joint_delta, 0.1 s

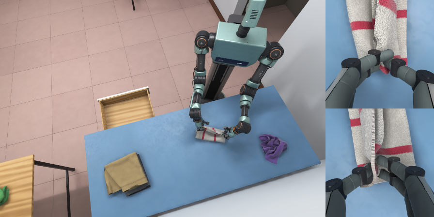R joints 21 -9 81 14 -96 11, 549 -86 873, 9 38 -92, 99 -12 4, 2, tips 0 -15 144, 12 3 147, -12 4 146. L joints 27 -9 74 9 -98 -1, 561 97 874, 1 -30 -95, -99 10 -5, 0, tips 0 12 143, 12 12 140, -12 -3 146. Torso joints 788. Base. Camera 1052 -241 2301, -38 -13 -91, -25 97 -4

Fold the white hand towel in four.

R468504514514537479498t500525487i500477486m500480489 L449509546526533509501t500479489i500508494m500521488 B500500500
